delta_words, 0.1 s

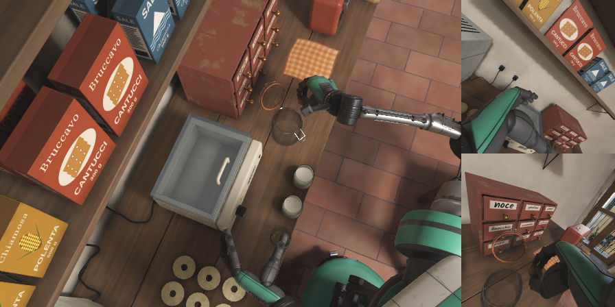R 121 1140 590, -30 95 10, -17 -15 97, 24, tips 15 27 124, 24 66 126, 6 65 125, -10 43 56, -22 42 51. L -23 893 151, 9 17 98, 99 -5 -9, 96, tips 15 12 123, 21 -106 124, 4 -106 125, -13 -107 122, -28 -104 102. Camera 1305, -8 93 35, 100 8 0

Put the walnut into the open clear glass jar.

R left 26 down 7 near 25 tipaway 4 cw 3 tipright 5 close 15t502513496i499491498m499495498r500500500l500500500 L right 0
